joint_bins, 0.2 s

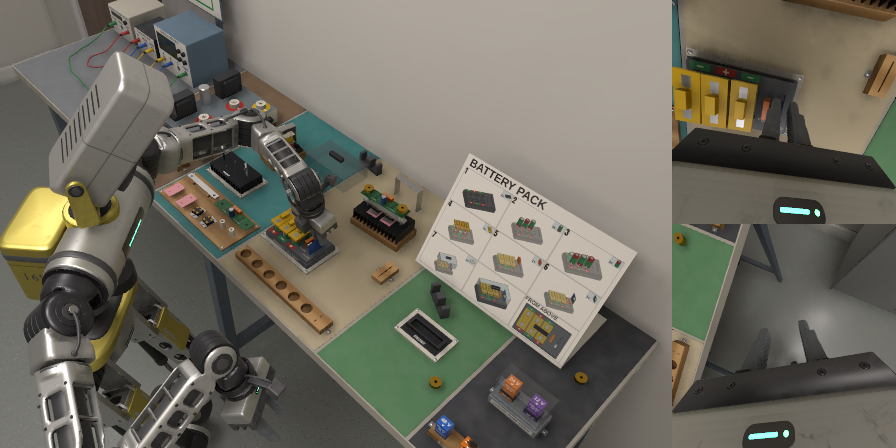R joints 48 62 -30 126 -115 104 52, 430 -301 153, 42 -5 -90, -12 -99 0, 40. L joints 73 48 -73 109 -111 101 104, 450 231 64, 14 16 -98, 74 -67 -1, 11. Torso joints 392. Base. Camera 575 -813 1186, -6 70 -71, 100 9 1

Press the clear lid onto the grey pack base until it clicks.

128 128 128 128 128 128 128 93 134 136 133 131 135 132 115 24 128 128 128 128
